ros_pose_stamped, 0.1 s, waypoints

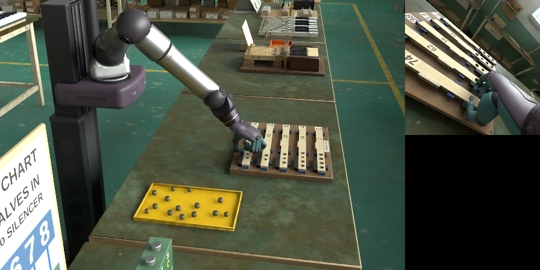R 571 -122 847, 0 0 -100, 100 -1 0, 14, tips 18 27 107, 17 68 108, 6 43 73, -10 41 64, -22 39 59. Base. Camera 697 -1620 1621, -17 89 -42, 98 18 0
pose: {position: {x: 0.5715, y: -0.1218, z: 0.8469}, orientation: {x: 0.711, y: 0.704, z: 0.000, w: 0.002}}
gripper: {position: 0.0138}
thumb: {thumb_x: 0.0175, thumb_y: 0.0267, thumb_z: 0.1068}
index: {index_x: 0.0174, index_y: 0.0677, index_z: 0.1078}
middle: {middle_x: 0.0065, middle_y: 0.0434, middle_z: 0.0734}
ring: {ring_x: -0.0103, ring_y: 0.0411, ring_z: 0.0643}
little: {little_x: -0.0218, little_y: 0.0392, little_z: 0.0586}
base: {forward: 0.0000, left: 0.0000, turn_left: 0.000}

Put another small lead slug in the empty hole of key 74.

pose: {position: {x: 0.5703, y: -0.1234, z: 0.8565}, orientation: {x: 0.710, y: 0.704, z: 0.001, w: -0.002}}
gripper: {position: 0.0141}
thumb: {thumb_x: 0.0176, thumb_y: 0.0268, thumb_z: 0.1066}
index: {index_x: 0.0175, index_y: 0.0679, index_z: 0.1079}
middle: {middle_x: 0.0065, middle_y: 0.0435, middle_z: 0.0728}
ring: {ring_x: -0.0103, ring_y: 0.0411, ring_z: 0.0656}
little: {little_x: -0.0211, little_y: 0.0389, little_z: 0.0585}
base: {forward: 0.0005, left: 0.0005, turn_left: 0.000}
